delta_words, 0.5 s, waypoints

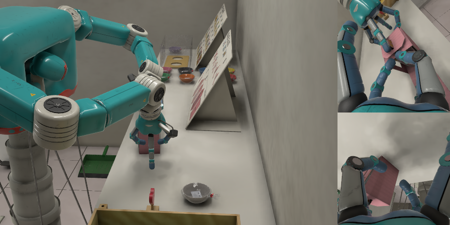R -58 582 1153, 0 93 37, -100 1 -3, 34, tips 0 -24 111, 96 0 109, 0 24 111, -95 0 109. L -66 537 1274, 2 37 -93, -100 -1 -2, 4, tips 0 13 122, 76 0 121, 0 -5 120, -79 0 120. Base. Camera 640, -1 39 92, 100 1 0

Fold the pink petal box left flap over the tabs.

R down 12 near 2 tipnear 1 close 1t500500500i500500500m500500500r498500495 L left 1 up 14 away 23 tipaway 0 open 7t500499501i516500491m500493503r485500490
